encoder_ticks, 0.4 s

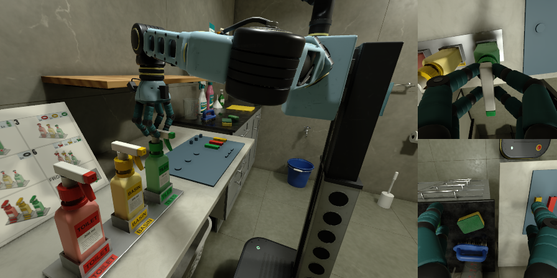R joints 154 90 -139 128 -81 102 129, 348 -347 255, 0 0 -100, 0 100 0, 112, tips 19 -66 131, 19 66 131, -19 66 131, -19 -66 131. L joints 50 83 -41 110 -91 100 -72, 408 407 216, 0 0 -100, -12 -99 0, 10, tips 19 11 130, 19 -15 131, -19 -11 130, -19 15 131. Torso joints 773. Base. Camera 70 795 376, 39 -86 -34, -90 -43 4
3798,3073,470,3501,1131,3209,3511,112,19,-66,131,19,66,131,-19,66,131,-19,-66,131,2619,2992,1578,3298,1009,3189,1228,10,19,11,130,19,-15,131,-19,-11,130,-19,15,131,773,0,0,2048

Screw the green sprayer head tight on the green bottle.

3798,3074,470,3501,1131,3209,3511,112,19,-66,131,19,66,131,-19,66,131,-19,-66,131,2619,2993,1578,3299,1010,3188,1214,19,19,17,130,19,-21,131,-19,-17,130,-19,20,131,773,0,0,2048
